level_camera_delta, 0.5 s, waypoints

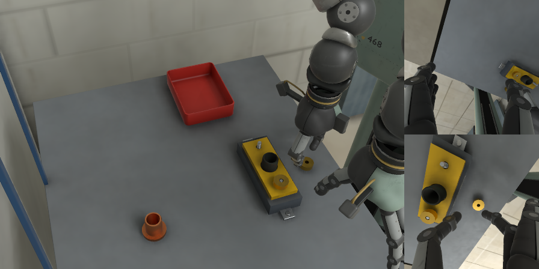R 223 720 611, 0 100 0, 66 1 75, 38, tips 0 -28 145, 23 97 134, 0 27 146, -23 97 134. L 249 602 379, 0 100 0, -65 0 76, 126, tips 0 76 145, 23 -74 147, 0 -74 147, -23 -74 147. Base. Camera 785, 1 74 67, 100 -2 0

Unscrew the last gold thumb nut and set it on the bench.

R454475446499557500501t500501500i500505495m500500500r500505495 L500500500 B500500500
